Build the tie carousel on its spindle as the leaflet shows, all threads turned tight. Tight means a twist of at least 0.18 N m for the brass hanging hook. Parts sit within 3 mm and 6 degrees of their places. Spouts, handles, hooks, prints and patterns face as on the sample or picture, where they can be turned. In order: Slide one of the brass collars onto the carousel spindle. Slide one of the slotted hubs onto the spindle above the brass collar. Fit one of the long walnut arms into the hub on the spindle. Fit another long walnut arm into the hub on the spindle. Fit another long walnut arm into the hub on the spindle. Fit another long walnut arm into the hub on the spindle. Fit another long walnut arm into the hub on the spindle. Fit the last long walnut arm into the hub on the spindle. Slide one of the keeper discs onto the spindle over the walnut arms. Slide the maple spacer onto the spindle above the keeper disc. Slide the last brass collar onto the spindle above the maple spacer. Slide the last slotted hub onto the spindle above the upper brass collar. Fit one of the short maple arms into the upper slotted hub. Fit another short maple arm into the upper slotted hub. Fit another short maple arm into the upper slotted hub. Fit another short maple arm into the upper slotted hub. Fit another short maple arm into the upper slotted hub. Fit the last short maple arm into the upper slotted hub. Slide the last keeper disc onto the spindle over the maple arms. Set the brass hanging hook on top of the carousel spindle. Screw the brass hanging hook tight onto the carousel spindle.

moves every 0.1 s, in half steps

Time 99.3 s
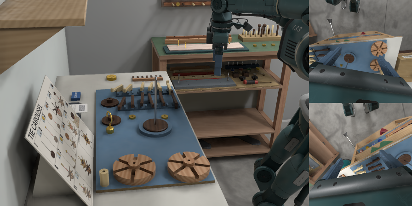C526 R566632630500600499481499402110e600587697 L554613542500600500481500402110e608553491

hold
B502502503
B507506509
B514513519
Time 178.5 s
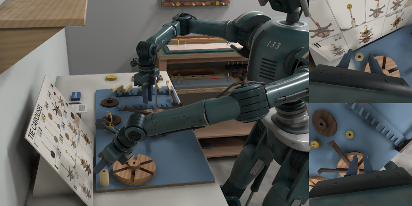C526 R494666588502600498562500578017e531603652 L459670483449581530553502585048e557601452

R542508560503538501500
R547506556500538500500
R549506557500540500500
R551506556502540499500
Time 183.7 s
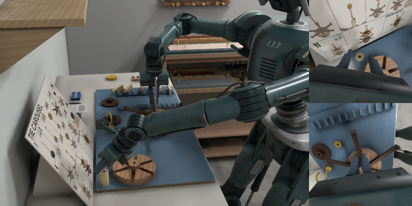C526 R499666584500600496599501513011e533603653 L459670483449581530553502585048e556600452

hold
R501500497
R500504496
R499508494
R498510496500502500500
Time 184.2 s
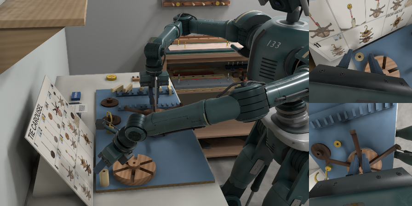C526 R499667583500600496599501513011e532604653 L459670483449581530553502585048e556600452

R499510498
R500510500
R502510499
R499510498
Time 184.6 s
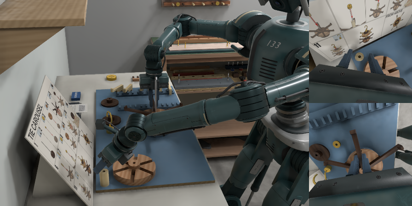C526 R499669583500600496599501512011e532605652 L459670483449581530553502585048e556600452

R499510498500498500500
R499510498
R499510498500498500500
R499510498500498500500
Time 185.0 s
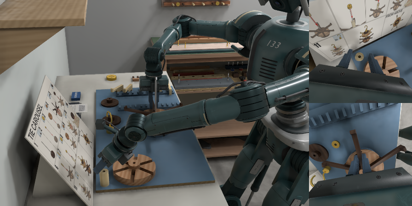C526 R499671583500600496599501513011e532605652 L459670483449581530553502585048e556600452

R500508500
hold
R500500500500500500510
R500500500500500500509
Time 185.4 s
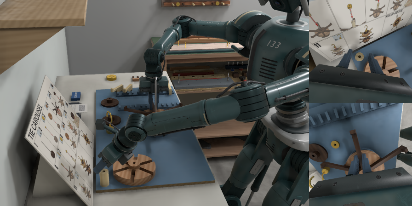C526 R499672583500600496599501514013e532606652 L459670483449581530553502585048e556600452

hold
hold
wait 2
R500480500500500500528
R497460499500496500500
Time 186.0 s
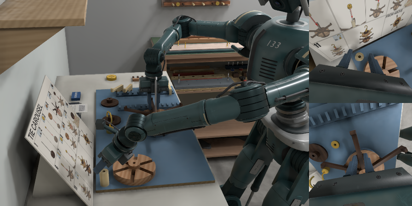C526 R499671583500600496599501514020e532605652 L459670483449581530553502585048e556600452

R489456500503486503500
R481470502506474508500
R475482502507468510500
R473490503507464510500
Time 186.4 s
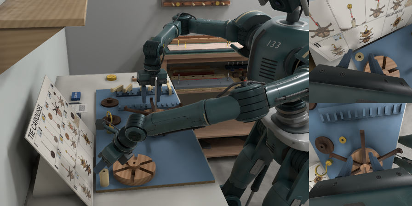C526 R496664583495600499595505529048e531603651 L459670483449581530553502585048e556600452

R473496503507464510500
R473498503507466510500
R473496503507466512500
R473496503507464512500
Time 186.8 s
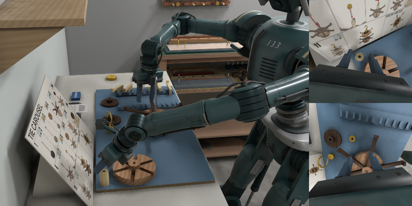C526 R490663584487599502584510554048e530602650 L459670483449581530553502585048e556600452

R472496501505464511500
R472496501505466511500e497488499
R472496501507466510500e497488499
R474494501507464510500
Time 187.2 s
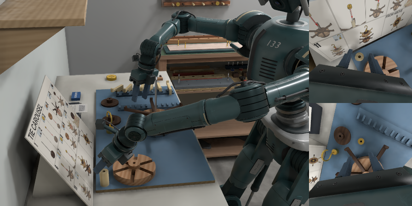C526 R484662584479598502566513574048e530600649 L459670483449581530553502585048e556600452

R474496501507464510500
R472496501506466513500
R472496501506466513500
R474496501507464510500
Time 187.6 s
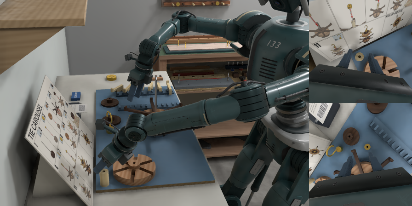C526 R478661584470595500543514589048e530600650 L459670483449581530553502585048e556600452

R474496501507464510500
R474498501505466511500
R474498501503466512500
R476500500505466511500
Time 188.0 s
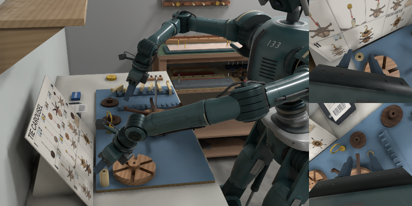C526 R473660584464593496521512597048e531600651 L459670483449581530553502585048e556600452

R478500499505464511500
R478500499504464514500
R478500499503466512500
R478502499503464512500
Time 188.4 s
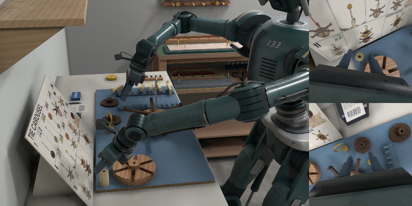C526 R467660584457589488491509599048e532601653 L459670483449581530553502585048e556600452

R477504497503464512500
R479504498500464511500e506498508
R479504498500464511500
R479504498499464512500
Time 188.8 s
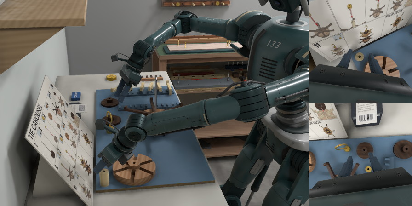C526 R463661583455586478467506594048e534601655 L459670483449581530553502585048e556600452

R483510497498464510500
R483510497498464510500
R485512496498464510500
R487514495495464509500
